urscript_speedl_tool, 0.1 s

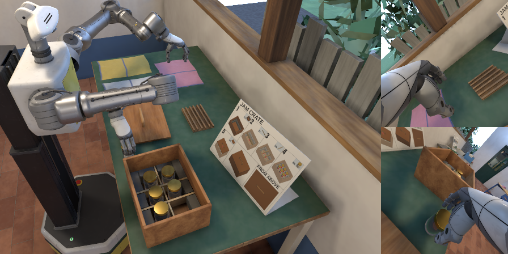R -267 959 900, 0 100 0, 48 0 -88, 73, tips 11 6 134, 25 96 136, 6 96 135, -11 97 132. L -54 752 1325, 0 100 0, -96 0 -28, 69, tips 12 -8 134, 25 -94 136, 6 -94 135, -11 -94 131. Base. Camera 1046, 2 68 73, 100 -2 0

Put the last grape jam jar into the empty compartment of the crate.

speedl(in_tool([-0.002, -0.001, 0.007, 0.00, 0.00, 0.00]), a=5) # right
rq_move(74) # right
set_thumb([0.000, 0.000, 0.000]) # right
set_index([0.000, 0.000, 0.000]) # right
set_middle([0.000, 0.000, 0.000]) # right
set_ring([0.000, 0.000, 0.000]) # right
speedl(in_tool([0.000, 0.000, 0.000, 0.00, 0.00, 0.00]), a=5) # left
rq_move(84) # left
set_thumb([0.000, 0.000, 0.000]) # left
set_index([0.000, 0.000, 0.000]) # left
set_middle([0.000, 0.000, 0.000]) # left
set_ring([0.000, 0.000, 0.000]) # left
set_base([0.000, 0.000, 0.00])
